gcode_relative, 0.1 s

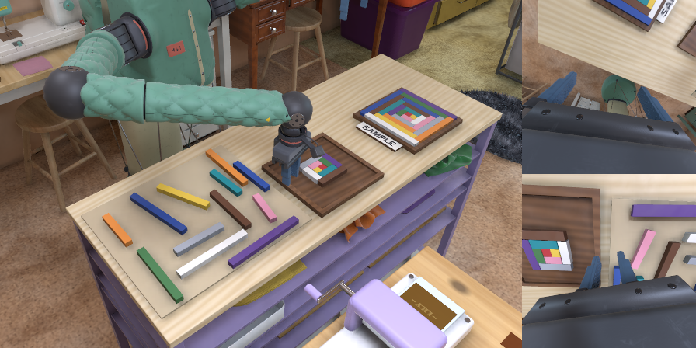R 820 -264 89, 0 0 -100, 9 -100 0, 30. L 629 303 291, 0 0 -100, 0 -100 0, 110. Camera 1384 -1063 983, -47 57 -67, 77 64 0

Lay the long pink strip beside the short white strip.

T1 G91 G1 X-4.2 Y-13.8 Z0.0 A0.0 B0.0 C-6.1 S29.9
T2 G91 G1 X0.0 Y0.1 Z0.0
